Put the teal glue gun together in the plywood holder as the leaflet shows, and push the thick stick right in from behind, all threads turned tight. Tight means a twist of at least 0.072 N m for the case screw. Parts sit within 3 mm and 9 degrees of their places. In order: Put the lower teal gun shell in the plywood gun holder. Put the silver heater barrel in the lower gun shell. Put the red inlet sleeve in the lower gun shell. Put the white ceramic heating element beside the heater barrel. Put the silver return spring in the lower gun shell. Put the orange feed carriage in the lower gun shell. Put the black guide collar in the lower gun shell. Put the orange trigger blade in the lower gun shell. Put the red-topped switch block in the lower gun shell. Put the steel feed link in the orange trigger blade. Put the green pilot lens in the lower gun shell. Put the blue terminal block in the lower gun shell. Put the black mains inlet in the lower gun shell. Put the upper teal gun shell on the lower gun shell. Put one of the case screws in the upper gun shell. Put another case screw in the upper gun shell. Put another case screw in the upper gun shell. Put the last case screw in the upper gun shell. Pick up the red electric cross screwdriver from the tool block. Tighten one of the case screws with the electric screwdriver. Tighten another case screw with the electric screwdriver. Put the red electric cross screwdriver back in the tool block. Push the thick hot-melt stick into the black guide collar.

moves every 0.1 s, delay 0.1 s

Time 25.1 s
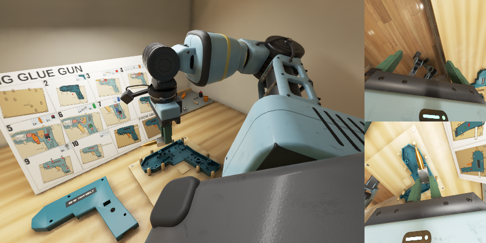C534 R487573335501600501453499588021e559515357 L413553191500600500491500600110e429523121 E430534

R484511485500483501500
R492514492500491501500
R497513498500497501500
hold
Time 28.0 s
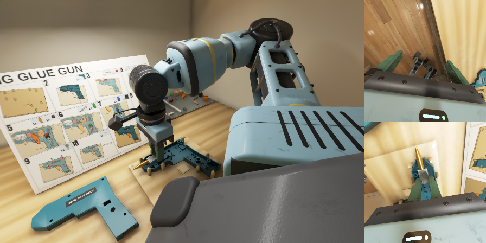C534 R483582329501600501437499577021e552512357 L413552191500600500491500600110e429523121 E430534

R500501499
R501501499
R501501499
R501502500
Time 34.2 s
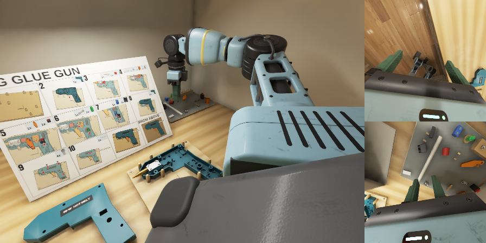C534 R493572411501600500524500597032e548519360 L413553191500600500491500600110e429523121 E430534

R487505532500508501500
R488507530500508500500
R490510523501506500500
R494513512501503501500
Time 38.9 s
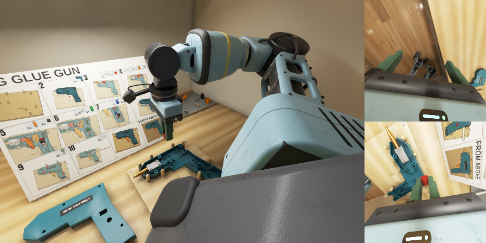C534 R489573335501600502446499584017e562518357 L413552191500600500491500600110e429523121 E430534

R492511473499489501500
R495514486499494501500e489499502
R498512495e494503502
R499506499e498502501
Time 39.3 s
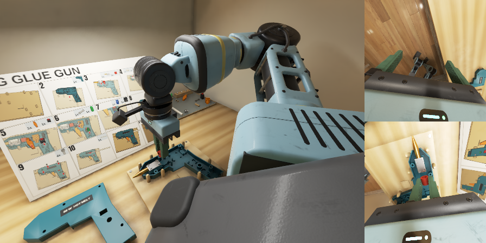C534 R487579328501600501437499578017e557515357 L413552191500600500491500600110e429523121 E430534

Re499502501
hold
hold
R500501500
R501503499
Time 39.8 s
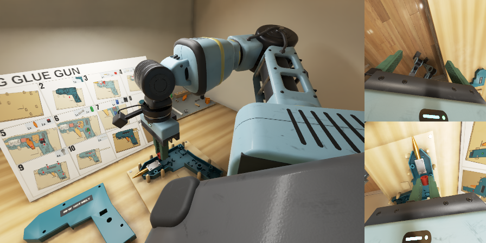C534 R487579328500600501437499578017e556516358 L413553191500600500491500600110e429523121 E430534

R503504498
R503505498
R501505500
R500505500
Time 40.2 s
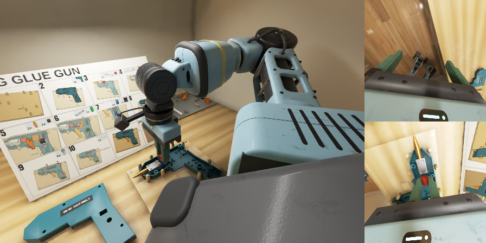C534 R487581327500600501437499578017e557517358 L413553191500600500491500600110e429523121 E430534

R500506500
R500506500
R500505500
hold
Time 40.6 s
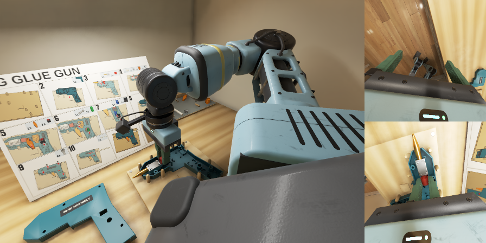C534 R487584327500600501437499578017e556518359 L413553191500600500491500600110e429523121 E430534

R500500500
hold
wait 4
R500500500500500500510
R500500500500499500504
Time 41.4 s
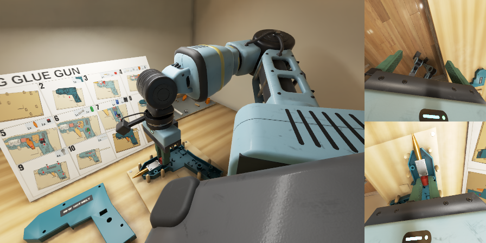C534 R487584327500600501437499578021e556518359 L413553191500600500491500600110e429523121 E430534

hold
R500494500
R500486500
R501479502
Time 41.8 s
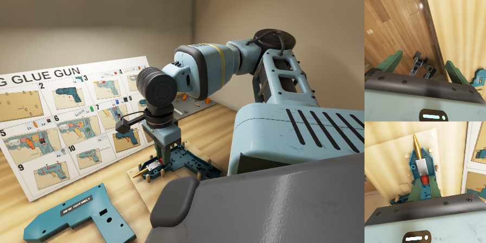C534 R487581327500600501436499577021e557517358 L413553191500600500491500600110e429523121 E430534

R503475505500500500506
R507478511500499500500
R512486518500498500500e514536507
R514490522500498500500e509560512
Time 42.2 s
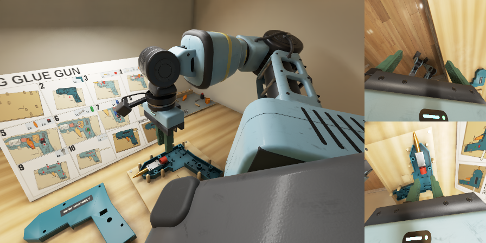C533 R491572332500600501435499576027e562524359 L413553191500600500491500600110e429523121 E430534

R510494519500497499500e508529504
R507497517e515487493
R508496516e519476489
R507496516500499500500e516480489
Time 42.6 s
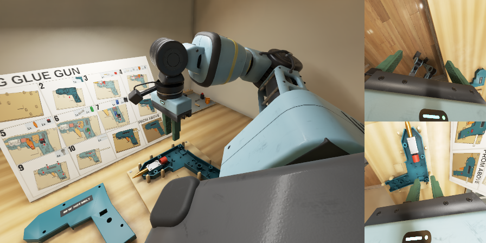C533 R494569340501600501433500575027e568527358 L413553192500600500491500600110e429523121 E430533

R506497516e513480489
R506497516e512483490
R506497516501499500500e510489492
R505498528
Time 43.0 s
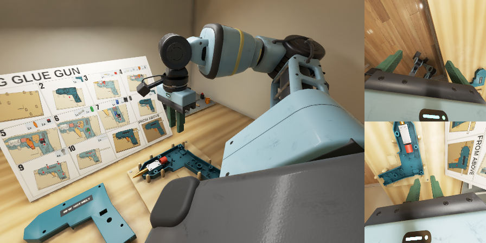C534 R497568347500600501432500574027e573520354 L413553191500600500491500600110e429523121 E430533

R505501548500499500500
R504503560500499500500
R504504562500499500500
R503504558
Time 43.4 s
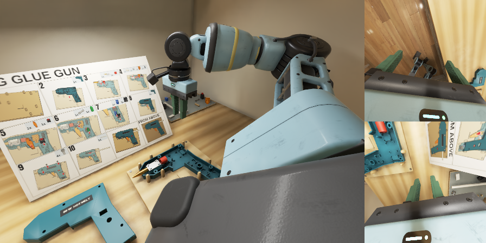C534 R499568370500600500431500573027e573521354 L413552191500600500491500600110e429523121 E430534

R502504552501499500500
R496504541501498500500
R488506530501497499500
R483509522501496499500e471552518
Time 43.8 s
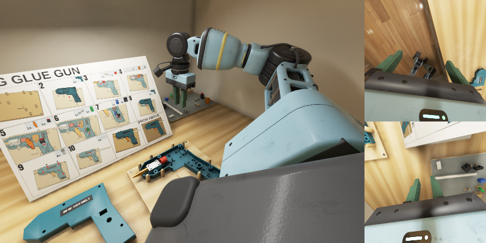C534 R497570389501600500429500570027e566530359 L413552191500600500491500600110e429523121 E430534

R482512513500496500500e466566516
R481513507500497500500e467552509
R481511503501497500500e476526504
R488513500e492507501
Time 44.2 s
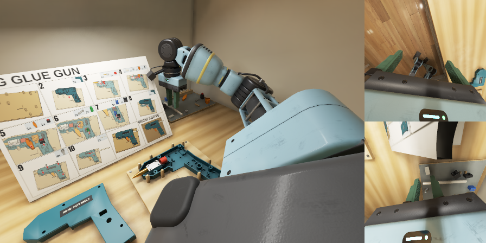C534 R489576393501600500425501566027e553551364 L413553191500600500491500600110e429523121 E430534

R495512499500499500500
R499506500
hold
hold
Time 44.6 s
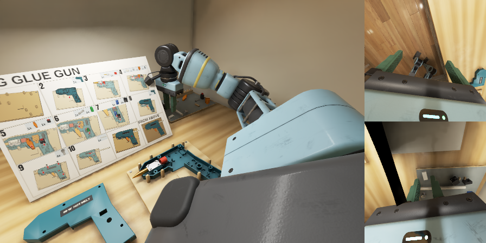C534 R488579393501600500425501566027e553551364 L413553191500600500491500600110e429523121 E430534

R501509500501501500493
R503519501
R502520501
R501516500
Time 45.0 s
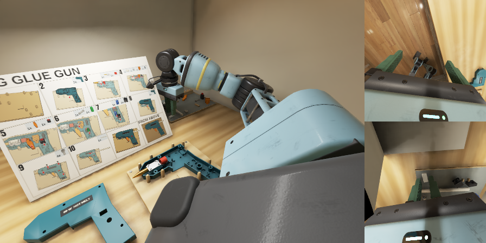C534 R488585393501600500425500566020e556549363 L413553191500600500491500600110e429523121 E430534

R500509500
R500503500
hold
R500500500500500500489
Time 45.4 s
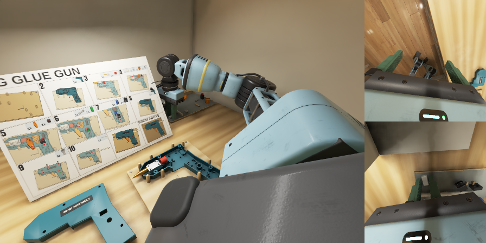C534 R489587393501600501425500566020e557548363 L413553191500600500491500600110e429523121 E430534

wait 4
R500500500500500500496
hold
hold
R500491500
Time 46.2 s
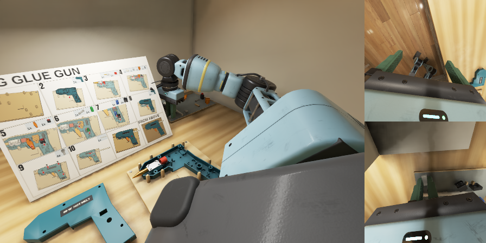C534 R489587393501600501425500566012e557548363 L413553191500600500491500600110e429523121 E430534

R501480499
R506472498
R514469497500501500500
R522475493500502500500e526460492
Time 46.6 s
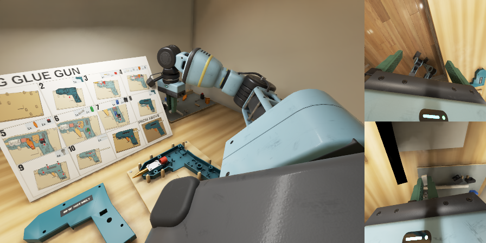C534 R492576393501600501426500567012e559545363 L413553191500600500491500600110e429523121 E430534

R527485487500502500500e537446484
R521491476500503500500
R510494465500505501500
R499496453499505501500
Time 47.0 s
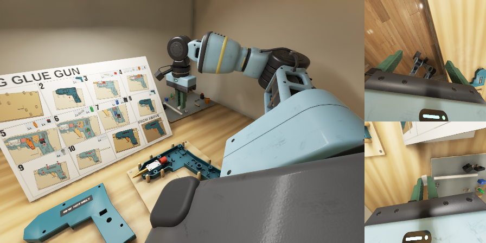C534 R500572382500600502429499571012e572526356 L413553191500600500491500600110e429523121 E430534

R493496443499505500500
R487498438499505500500
R483501439499504500500e487516510
R482503449499503500500e478530516
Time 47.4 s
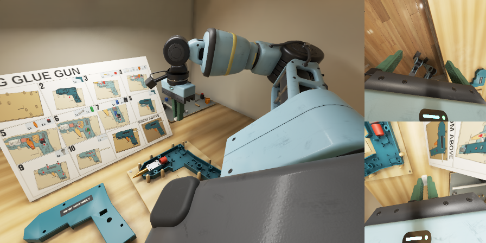C534 R495571357500600502434499575012e571527357 L413553191500600500491500600110e429523121 E430534

R483504460
R484505466499501500500
R484505468e456559515
R484505467499501500500e455540508
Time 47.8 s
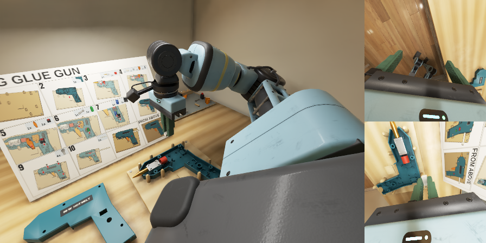C534 R489573340500600501436499577012e556548363 L413553191500600500491500600110e429523121 E430534

R483503466500501500500e459520505
R484505466e464510503
R486508469e467507500
R489510476e476504499
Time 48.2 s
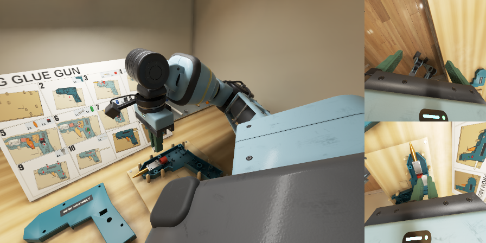C534 R482575326500600502437499577012e539554364 L413553191500600500491500600110e429523121 E430534

R493512486e491500500
R497511495e501497500
R500506499
hold
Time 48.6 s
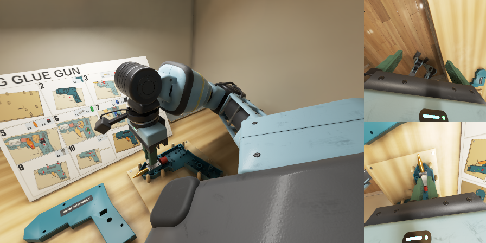C534 R480579322500600501437499577012e537554364 L413553191500600500491500600110e429523121 E430534

hold
R500500500500501500500
hold
hold
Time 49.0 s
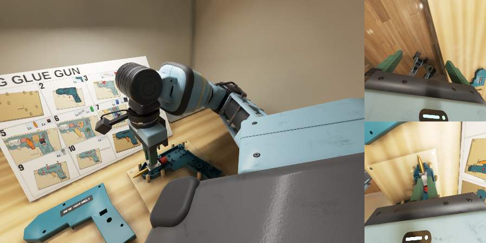C534 R480579322500600501437499578012e537554364 L413553191500600500491500600110e429523121 E430534

R501500500
R502502500
R503503499e506497501
R502504499e506494501
R500503500e503495500
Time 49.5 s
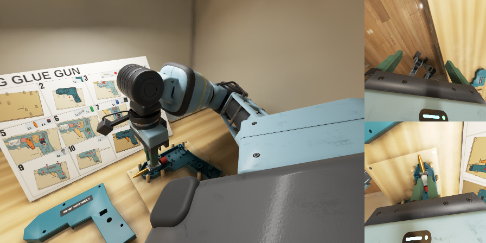C534 R481580322500600501437499578012e539552365 L413553191500600500491500600110e429523121 E430534

R500503500
R500503500
R500503500
R500500500
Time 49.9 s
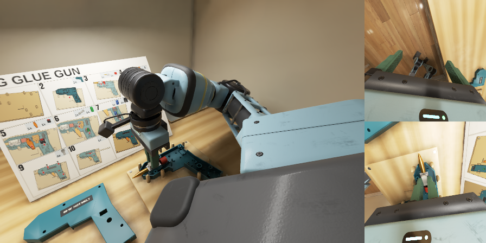C534 R481582322500600501437499578012e540552365 L413553191500600500491500600110e429523121 E430534

hold
hold
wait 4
R499501501
hold
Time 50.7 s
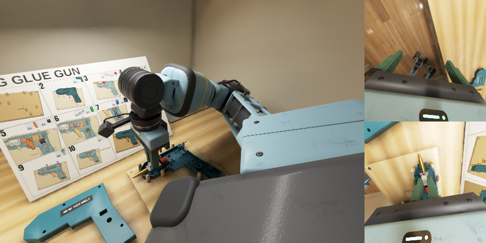C534 R481581322500600501437499578012e539552365 L413553191500600500491500600110e429523121 E430534

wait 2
R500502499
R500501499
R501501499
hold
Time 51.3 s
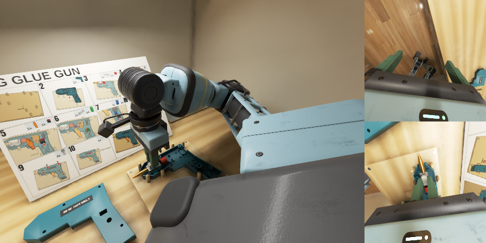C534 R481581322500600501437499578012e539552365 L413553191500600500491500600110e429523121 E430534

R501501500
R501501501
hold
hold
R499501501
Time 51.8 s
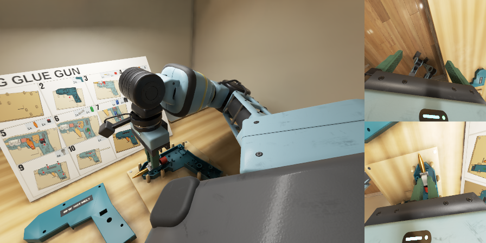C534 R481582322500600501437499578012e540552365 L413553191500600500491500600110e429523121 E430534

hold
R500501500
R500501499
R500501499
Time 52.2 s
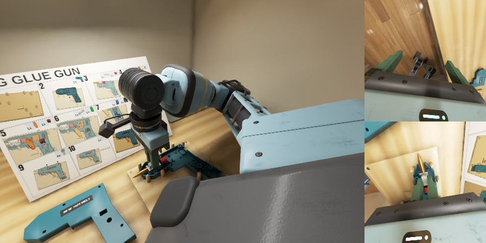C534 R481582322500600501437499578012e540552365 L413553191500600500491500600110e429523121 E430534

hold
R500501500
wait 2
R500501500500501500510
R500501500500501500504
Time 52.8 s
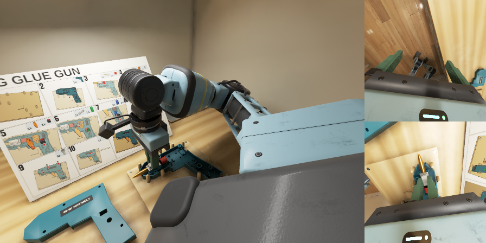C534 R481582322500600501438499578020e540552365 L413553191500600500491500600110e429523121 E430534

R500497500500500500500
R500488500500499500497
R501482502500500500500
R503481506
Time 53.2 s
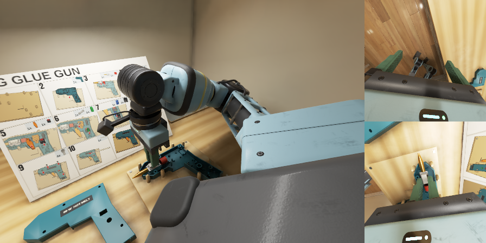C534 R481578322500600501438499578015e539552365 L413553191500600500491500600110e429523121 E430534

R508483514500500500515
R516488526
R522491539500501500500
R525492550500503500500
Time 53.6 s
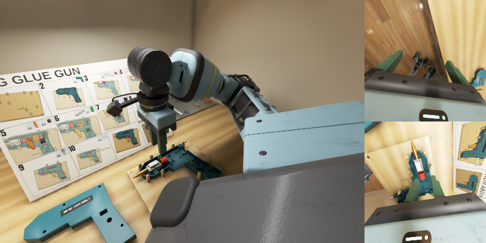C534 R488572333500600501438500579030e552546364 L413553191500600500491500600110e429523121 E430534

R523493557501503500500
R520495560501503500500
R517497562501504500500
R516498562501505500500e513495494
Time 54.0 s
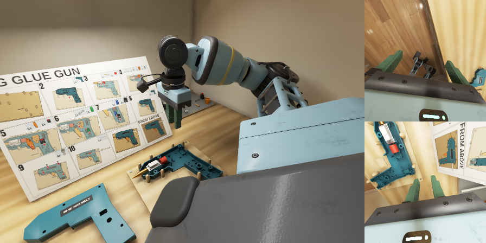C534 R496570360500600501443499582030e570537359 L413553191500600500491500600110e429523121 E430534

R515498562501505499500e505501498
R515498562500504500500
R515501560500504500500
R514507556501505499500
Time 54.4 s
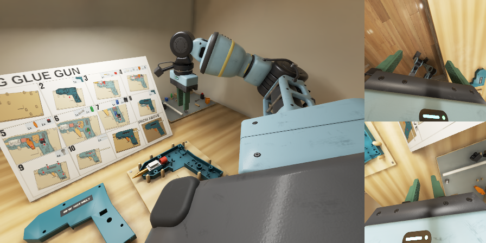C534 R503569387500600500448500586030e571537358 L413553191500600500491500600110e429523121 E430534

R511513548501506499500
R508517537501505500500
R505518525501503500500
R501517513
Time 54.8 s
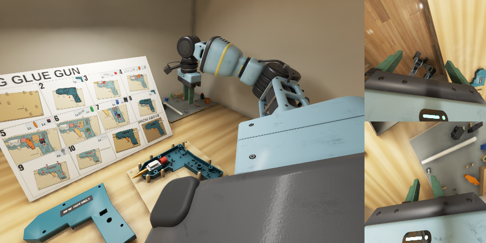C534 R508575403501600500454500589030e568538360 L413553191500600500491500600110e429523121 E430534

R499513504501501500500
hold
R500502500
hold
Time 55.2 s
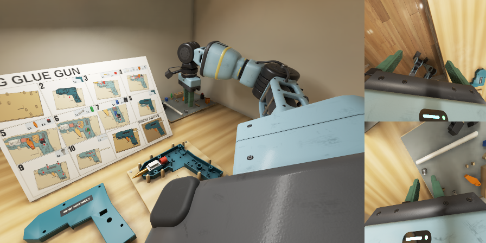C534 R508578405500600501455499589030e568538360 L413553191500600500491500600110e429523121 E430534

hold
R499509500499502500493
R498519500499504500500
R499521500
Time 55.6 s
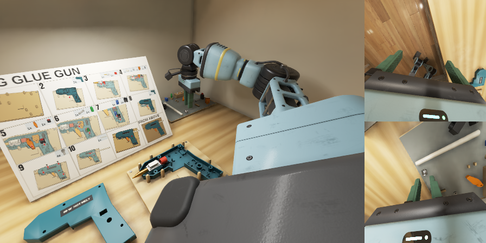C534 R507583405501600500458500591023e568538360 L413553191500600500491500600110e429523121 E430534

R500516500500501500500
R500509500
hold
hold
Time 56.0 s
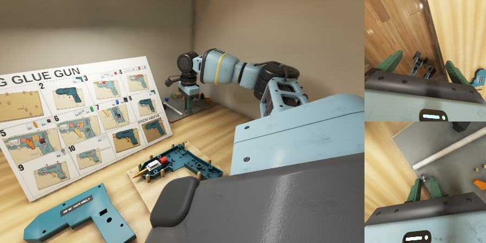C534 R507587405501600500459500591023e568538360 L413553191500600500491500600110e429523121 E430534

R500500500500500500489
hold
R500500500500500500495
hold
R500500500500500500495
R500500500500500500504
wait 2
R500491500
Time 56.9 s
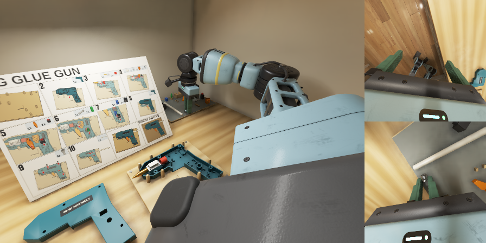C534 R507587405501600500459500591015e569538359 L413553191500600500491500600110e429523121 E430534

R500480499
R498473493500499500500
R496472485
R494481472500497500500
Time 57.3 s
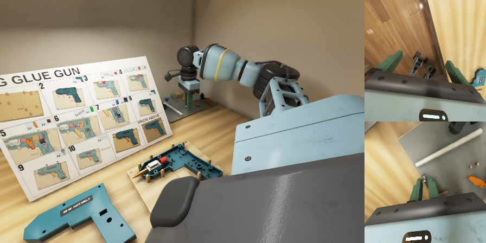C534 R507578402501600500458500591015e568538359 L413553191500600500491500600110e429523121 E430534

R491492460500496500500e511495495
R489498449500495500500e511497495
R487500442499494500500
R487501439499494500500
